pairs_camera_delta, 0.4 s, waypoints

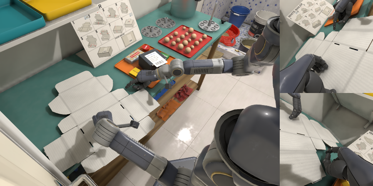R -11 -23 972, -40 58 71, -92 -30 -27, 0, tips 33 78 94, 29 110 122, 5 40 64, -10 37 59, -22 37 54. L -139 152 791, -11 59 80, 25 80 -55, 61, tips 15 -8 125, 21 -84 125, 4 -83 125, -12 -84 122, -28 -86 109. Base. Camera 1544, 2 -65 -76

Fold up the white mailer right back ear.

R: position x=-2 y=+1 z=-1 rotation rx=+0.0 ry=+0.1 rz=+0.0 thumb thumb_x=+0 thumb_y=+0 thumb_z=+1 index index_x=+0 index_y=+0 index_z=+0 middle middle_x=+0 middle_y=+0 middle_z=+0 ring ring_x=+0 ring_y=+0 ring_z=+0 little little_x=+0 little_y=+0 little_z=+1 | L: position x=+2 y=+7 z=+3 rotation rx=+7.8 ry=-5.4 rz=+5.3 grip=-21 thumb thumb_x=+0 thumb_y=-12 thumb_z=+0 index index_x=+0 index_y=+6 index_z=+0 middle middle_x=+0 middle_y=+2 middle_z=-1 ring ring_x=+0 ring_y=+0 ring_z=+0 little little_x=+0 little_y=-1 little_z=-1 | base forward=+0 left=+0 turn_left=+0.0
